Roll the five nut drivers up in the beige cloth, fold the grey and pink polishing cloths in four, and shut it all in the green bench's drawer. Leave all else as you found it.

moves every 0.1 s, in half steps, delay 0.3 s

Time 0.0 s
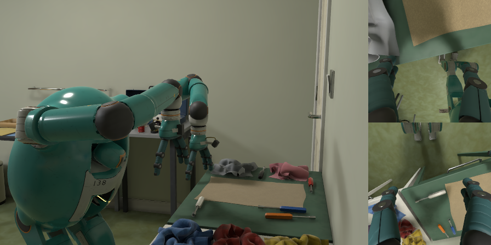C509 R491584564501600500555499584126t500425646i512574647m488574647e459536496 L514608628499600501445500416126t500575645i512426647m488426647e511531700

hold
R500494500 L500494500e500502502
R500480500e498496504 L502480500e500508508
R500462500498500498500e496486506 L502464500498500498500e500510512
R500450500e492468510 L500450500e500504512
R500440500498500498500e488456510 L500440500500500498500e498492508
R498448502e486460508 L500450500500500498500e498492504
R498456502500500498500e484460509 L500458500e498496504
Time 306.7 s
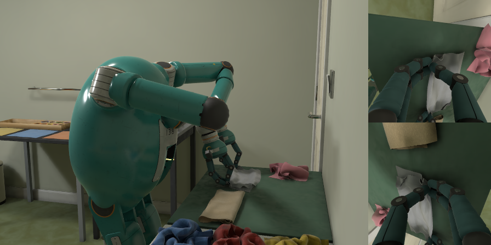C509 R536608602533594491410534526000t500492646i512504647m488504647e521538534 L550608648533594491590466474000t500508645i512496647m488497647e545521720

Le478548520
Le478550515
Ri500492496m500492496 Le479546512
R498500501t500505497i500498498m500498498 L498500501t500496497i500502497m500502497
R494498500t500494499i500509499m500510499 L494498502t500507499i500491499m500490499
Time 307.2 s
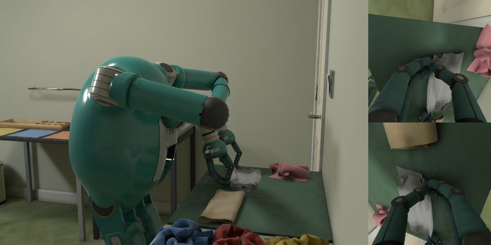C509 R536608602532594491410534526000t500492646i512504647m488504647e521538534 L550608648533594491590466474000t500508645i512496647m488497647e539534725

R492498501t500487500i500516500m500516500 L493498503t500514500i500484500m500483500
R493496503t500485500i500517500m500517500 L492498501t500515501i500483501m500482501e494512502
R493496503t500489501i500511501m500511501 L492496497t500510501i500489501m500488501e478550509
R493498503t500496500 L491496495499502498500m500495500e455592511
R493498503i500501500 L491496493499504498500t500501500e428636502
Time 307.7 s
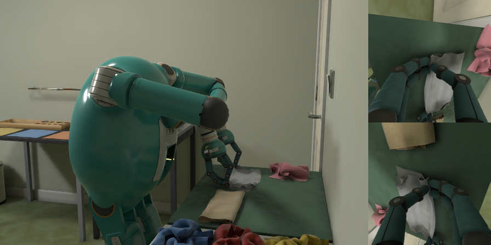C509 R535608603532594491410534526011t500485645i512514646m488513646e521538535 L548608649533594491590466474012t500516645i512487646m488487646e537538727

R494498502 L494498500499500498500e400666486
L498496501499500498500e377680454
L495498510502496499500e374658431
R499500498 L496500512e419590448
L498502507e470530479
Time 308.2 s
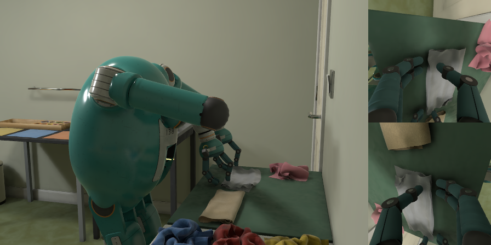C509 R533607603532594491410534526025t500478645i512521647m488521647e521538535 L547607647533594489590465472026t500522645i512479647m488479647e522565727

Le498504494
hold
L499500498500500500500
L499500498
R503494501501500502500 L501494497501500504500
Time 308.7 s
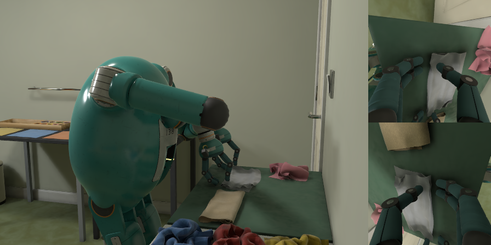C509 R533607603532594491410534526025t500478645i512521646m488521647e521538535 L546607650533594491590466473026t500522645i512479647m488479647e505586717

R504484500502500506500 L505486496501500508500e531490492
R508474499504500511500 L510476494502500510500e550478491
R510468498504500516500 L512470493503500514500e566464493
R511464500504500516500 L512466493504500516500e574448497
R511466500504500516500 L513466495505500517500e573440499
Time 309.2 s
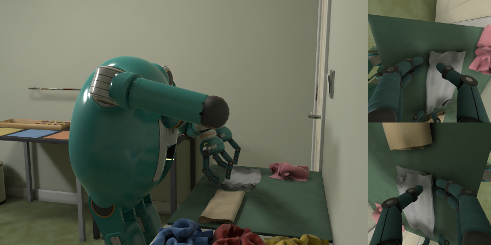C509 R534605603530595492409531527025t500478645i512521646m488521647e521537534 L546605649529595492591469473026t500522645i512479647m488479647e508585716

R510468498505500513500 L511468496504500516500e559446498
R508474499504500511500 L509474494503500514500e546456497
R506482498503500507500 L505484496504500509500e529472497
Le513488499
L501498502
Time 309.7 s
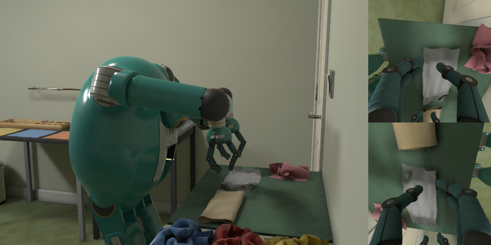C509 R536595603516599496405516528025t500478645i512521646m488521647e521531531 L549595647515599496595485472026t500522645i512479647m488479647e528570715

hold
hold
hold
R503498497501500502500 L500504489
R505496491501502504500 L502508478500500504500e517494483
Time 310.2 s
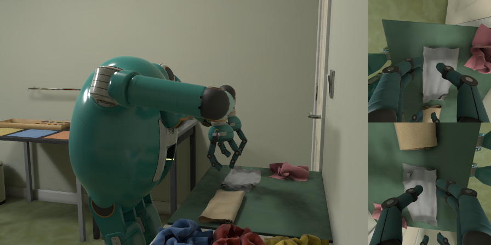C509 R537595603514599496405515528025t500478645i512521646m488521647e521530530 L550594647513599496595486472026t500522645i512479647m488479647e530569715

R509494486502506506500 L504510466500500506500e528484478
R510494481502506506500 L504512460502500506500e534480472
R512492480502508506500 L501512454503500507500e536480465
R513492478502508506500 L503514452501500508500e534480461
R513490478502508506500 L504514451501500508500e532480462
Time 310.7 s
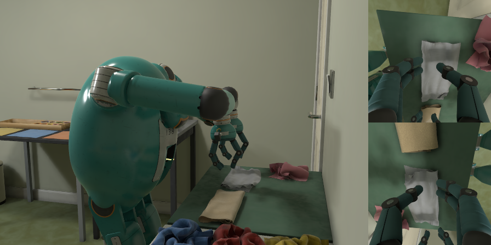C509 R538593600511599497406511531025t500478645i512521646m488521647e520530528 L550596641510599497596490472026t500522645i512479647m488479647e535566710

R513492478503508507500 L504516451501500508500e531480460
R514492480503508507500 L503516454501500508500e528480461
R514492480502508506500 L503520458501500508500e525482465
R512490480502506506500 L503528469e517482476
R510492481500506506500 L501536480e511486489
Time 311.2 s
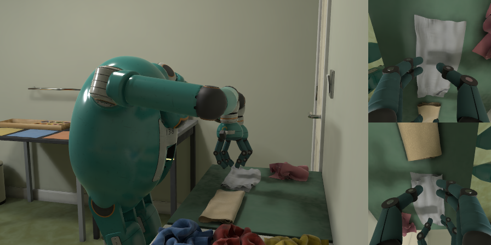C509 R541592595505600499408505538025t500478645i512521646m488521647e518529524 L551600629503600499596497472026t500522645i512479647m488479647e542562702

R509492484501506504500 L503532490e506490498
R508496488501504504500 L501528497e503494501
L500514500
hold
hold
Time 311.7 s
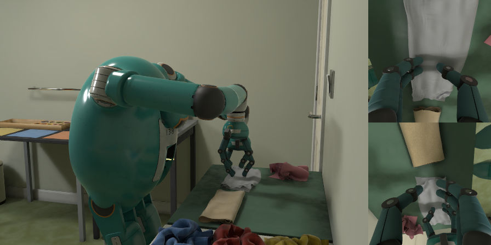C509 R545589589500600500410500543025t500478645i512521646m488521647e516528520 L552609623500600500596500472026t500522645i512479647m488479647e547558697

L500500500
hold
hold
L500502500
hold
L500502500
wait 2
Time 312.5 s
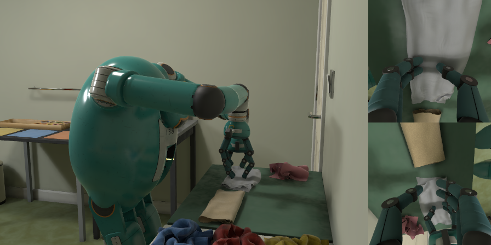C509 R545589589499600500410499543025t500478645i512521646m488521647e516528520 L552610623500600499596500472026t500522645i512479647m488479647e546558697

L496502501
L491502504
L483502505
L477502507
L473502508
L471502509
L469502510i500498500
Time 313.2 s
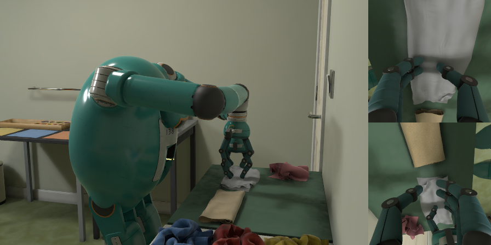C509 R545589589499600500410499543025t500478645i512521646m488521647e516528520 L548610624500600499596500472026t500522645i512480646m488479646e546558698

L468502511
L468502511
L469502508t500499500i500498501
L469502508
L469502508i500498501m500498501
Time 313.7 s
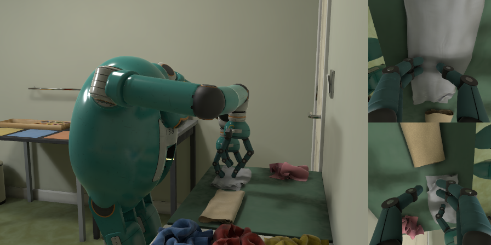C509 R545589589499600500410499543025t500478645i512521646m488521647e516528520 L540610626500600499596500472026t500523645i512479646m488480646e544560700

L473502508
L479502506
L487502505
L494502502
hold
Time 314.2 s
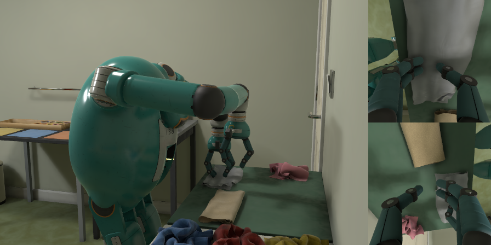C509 R545589589499600500410499543025t500478645i512521646m488521647e516528520 L533610628500600499596500472025t500522645i512479646m488479647e542562701

hold
L502486499i500497501m500498501e512480497
L502472499t500501500e523462498
L504460500i500499500e523458498
L503458501i500501499m500501499e523458498
L503458501e522452496
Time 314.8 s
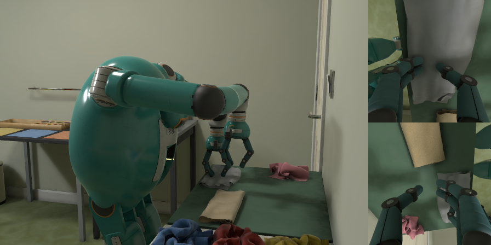C509 R545589589499600500410499543025t500478645i512521646m488521647e516528520 L533607628500600499596500472026t500522645i512478647m488478647e545558701

L503466501i500502500e518462497
L502480499i500501500e507480497
hold
L502498499
hold
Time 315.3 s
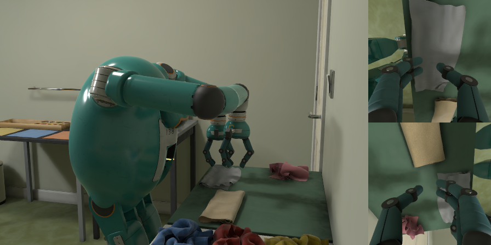C509 R545589589500600500410500543025t500478645i512521646m488521647e516528520 L533598629500600499596500472027t500523645i512478646m488479646e549549701

hold
B500505500
B500512500
B500521500
B500527499
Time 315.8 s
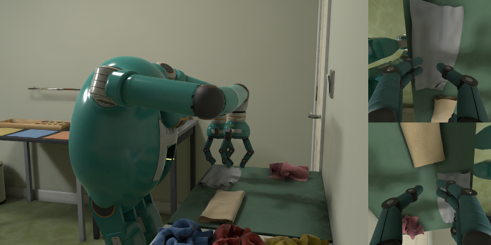C509 R545589589499600500410499543025t500478645i512521646m488521647e516528521 L533597628500600499596500472026t500523645i512479646m488479646e549548701

B500529499
B500529499
B500525500
B500519500
B500511500
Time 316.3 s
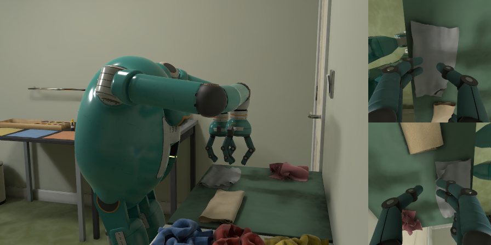C509 R548589602499600500410499544025t500478645i512521646m488521647e520528534 L537597641500600499596500472026t500523645i512479646m488479646e553548714

hold
hold
hold
hold
hold
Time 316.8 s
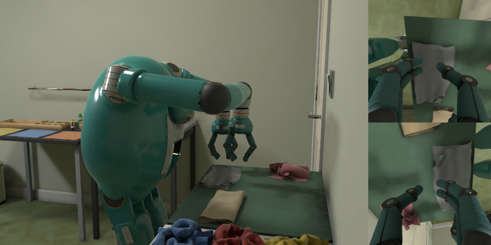C509 R550589608499600500410500544025t500478645i512521646m488521647e521528539 L539597648500600499596500472026t500523645i512479646m488479646e555548720

hold
hold
R503498501500504500500t500499500m500501500 L503496501
R505496502499510498500 L504494505
R508496503499514498500 L506494509
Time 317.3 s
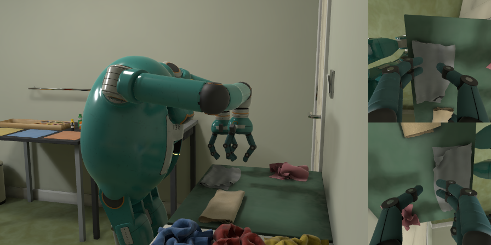C509 R550589608499600500410499544025t500478645i512521646m488521647e521528539 L539597647500600499596500472026t500523645i512479646m488479646e555548720

R508500503500514500500 L506494509
R508502503500516500500 L507496508
R508502503500518500500 L507496508
R510502505500520500500 L508494510499502498500
R513502506500522500500 L509494512
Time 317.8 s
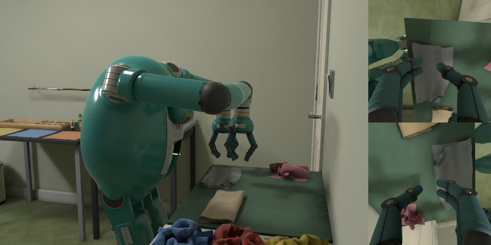C509 R552589609500600500415500553027t500477645i512521646m488522647e522528540 L540596649500600499596500472026t500523645i512479646m488479646e555547722

R513502506500524500500 L510494513
R513502506500526500500 L510494513
R513502506500528500500 L510494513
R514502507499528498500 L510492515
R516502507499530498500 L513492516
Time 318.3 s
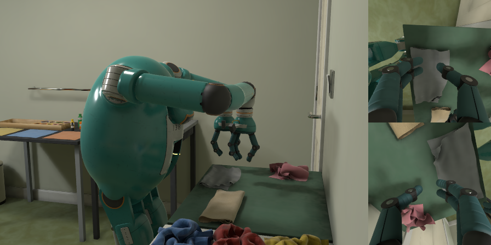C509 R555589610500600500428500569027t500477645i512521646m488522647e523528543 L543594652501600499596499471026t500523645i512479646m488479646e554544726

R516502507500532500500 L513492516503502501500
R516502507500532500500 L514492518
R516504509500532500500 L513492516
R516502509500532500500 L511492517
R516502509500532500500 L511492517
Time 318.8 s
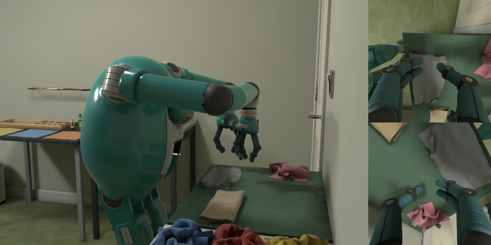C509 R558590612500600500447500585027t500477645i512521646m488522647e524529545 L545593656500600500596500471026t500523645i512479646m488479646e553542729

R517502506501532497500 L514492518500502500500
R516502507501532497500 L513492516
R516504509500532500500 L513490516
R516504509500532500500 L513492516
R516502507500532500500 L516492518
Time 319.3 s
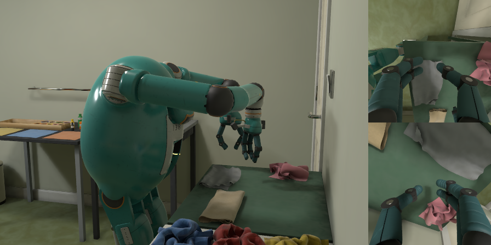C509 R563591614501600500478500598027t500477645i512521646m488522647e526531549 L549590661500600500595500469026t500523645i512479646m488479646e550538735

R516502507500532500500 L515492516500502500500
R516502507500532500500 L514492514
R516502509499532498500 L514494514500502500500
R516502509499532498500 L516494513500504500500
R516502507500532500500 L520492512
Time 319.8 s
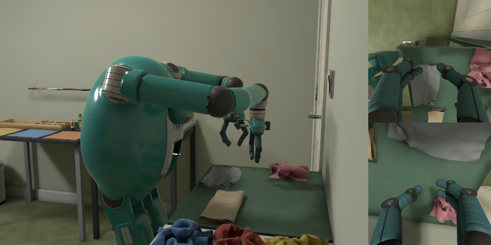C509 R568591616500600500509500600027t500477645i512521646m488522647e527532553 L553588665500600500595500469026t500523645i512479646m488479646e548535740

R516504507500532500500 L519492510500504500500
R516504509500532500500 L519494510
R516504509500532500500 L520494512500502500500
R517506510500532500500e505496517 L519494510500504500500
R517508510499532498500 L519494510
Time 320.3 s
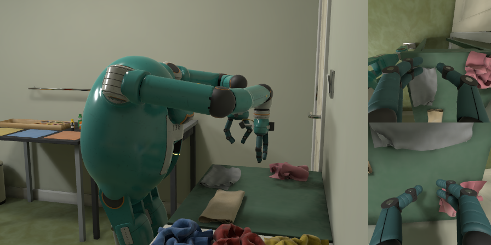C509 R572592618500600500538500592027t500477645i512521646m488522647e528533558 L557586669500600500594500466026t500523645i512479646m488479646e547532742

R517508510499532498500 L519492510499504498500
R515510511500532500500 L519492510
R515508511500532500500 L520494512502504499500
R515508511500532500500 L520494512
R517508510500532500500 L519492510500504500500
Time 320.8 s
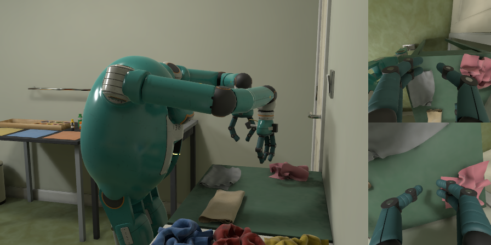C509 R577594621501600499564500576027t500477645i512521646m488522647e529533563 L563584671501600499593499463026t500523645i512479646m488479646e545530744

R515508511502530499500 L518492508
R515506511502530499500 L517494510500504500500
R514508509500528500500 L516496509
R514506507499526498500 L516494509500502500500
R512506508499524498500 L514494507500504500500
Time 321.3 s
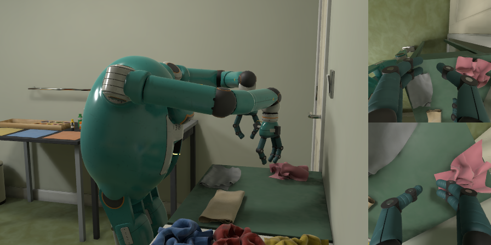C509 R581596624500600500584500554027t500477645i512521646m488522647e530534569 L568582674500600500592500460026t500523645i512479646m488479646e545528745

R512506508500522500500 L514496507
R510506509500520500500 L513496506500502500500
R509504507500520500500 L511496506
R509504505500518500500 L509496507500502500500
R509504505500516500500 L509496505
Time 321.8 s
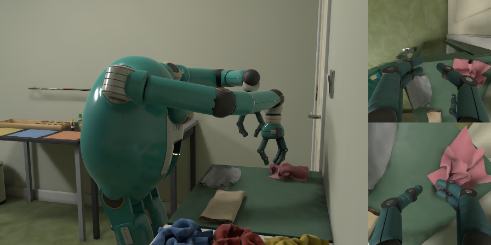C509 R584598626500600500594500533027t500477645i512521646m488522647e530535575 L572581676500600500591500457026t500523645i512479646m488479646e545527745

R507504506500512500500 L508498503
R506502504500510500500 L508498503500502500500
hold
hold
hold
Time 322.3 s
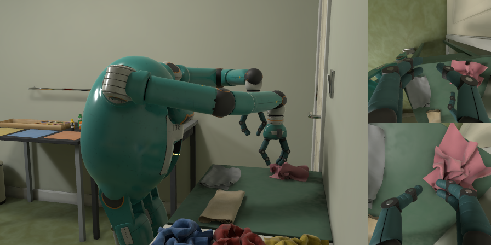C509 R586599628500600500598500519027t500477645i512521646m488522647e530535579 L574580678500600500590500456026t500523645i512479646m488479646e544527746

R500500500500502500500
R500502500t500499500i500502500m500501500
R504512500
R509522501
R512530504
